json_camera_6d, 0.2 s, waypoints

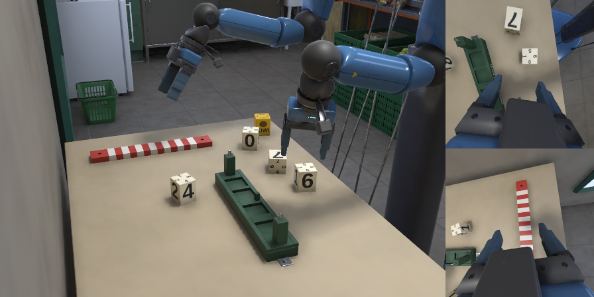R -148 -156 1308, -46 88 10, -39 -31 87, 78. L 177 3 1048, -4 76 65, 99 9 -5, 74. Base. Camera 579, -1 -91 -42
{"right": {"position": [-0.148, -0.156, 1.308], "rotation": [-0.796, -0.363, -0.484, -0.388, -0.307, 0.869], "gripper": 0.078}, "left": {"position": [0.177, 0.003, 1.048], "rotation": [0.096, -0.648, 0.755, 0.995, 0.091, -0.049], "gripper": 0.074}, "base": [0.000, 0.000, 0.000]}

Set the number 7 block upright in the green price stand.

{"right": {"position": [-0.179, -0.180, 1.349], "rotation": [-0.796, -0.364, -0.483, -0.386, -0.309, 0.869], "gripper": 0.078}, "left": {"position": [0.162, -0.019, 1.100], "rotation": [0.108, -0.717, 0.688, 0.994, 0.072, -0.081], "gripper": 0.074}, "base": [0.000, 0.000, 0.000]}
